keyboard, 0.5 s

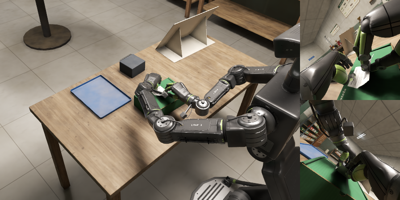R 134 1000 1118, -53 61 59, -47 -79 40, 0, tips 15 38 125, 21 52 126, 4 51 124, -12 47 121, -27 50 109. L 88 1020 1190, 17 86 48, -29 51 -81, 23, tips 15 -29 124, 21 -67 126, 4 -67 125, -13 -67 122, -28 -69 109. Base. Camera 1921, 3 69 72, 100 -5 0

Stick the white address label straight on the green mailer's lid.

R> z30 thumb -1 -17 -1 index 0 11 -1 middle 0 13 1 ring -1 16 0 little 0 15 0 L> z11 thumb -1 2 -1
